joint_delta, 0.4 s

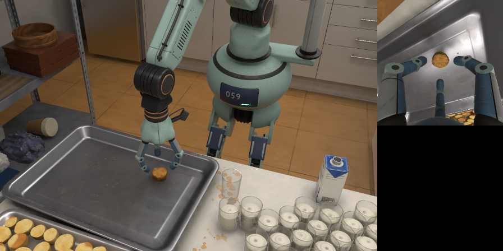R joints 10 42 86 2 44 -42, 539 -104 59, -1 0 -100, 86 51 0, 61, tips 0 -38 147, 34 20 146, -34 20 146. Torso joints 263. Camera 1229 236 720, -77 -28 -58, -35 94 1

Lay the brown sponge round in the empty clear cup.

R499537495501466499492t500504500i496498500m504497500
